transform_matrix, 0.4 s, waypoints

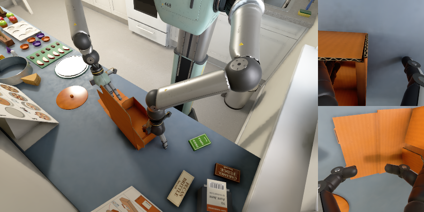R 477 -193 912, 5 28 -96, 21 94 29, 46, tips 0 -33 129, 23 101 131, 0 31 130, -23 103 129. L 509 168 880, 1 2 -100, 23 97 2, 119, tips 0 69 145, 23 -67 146, 0 -67 146, -23 -68 146. Base. Camera 817 382 1672, -48 -32 -81, -59 81 3
right matrix: -0.977 0.206 0.053 0.477 0.212 0.936 0.282 -0.193 0.008 0.287 -0.958 0.912; gripper: 0.046; thumb: 0.000 -0.033 0.129; index: 0.023 0.101 0.131; middle: 0.000 0.031 0.130; ring: -0.023 0.103 0.129
left matrix: -0.973 0.232 0.005 0.509 0.232 0.972 0.020 0.168 0.000 0.021 -1.000 0.880; gripper: 0.119; thumb: 0.000 0.069 0.145; index: 0.023 -0.067 0.146; middle: 0.000 -0.067 0.146; ring: -0.023 -0.068 0.146
base: 0.000 0.000 0.000

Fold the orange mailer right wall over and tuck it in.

right matrix: -0.979 0.204 0.018 0.478 0.205 0.970 0.128 -0.222 0.008 0.129 -0.992 0.901; thumb: 0.000 -0.032 0.128; index: 0.023 0.103 0.129; middle: 0.000 0.030 0.131; ring: -0.023 0.102 0.128
left matrix: -0.975 0.220 0.013 0.508 0.221 0.972 0.082 0.168 0.005 0.083 -0.997 0.868; gripper: 0.117; index: 0.023 -0.062 0.148; middle: 0.000 -0.064 0.147
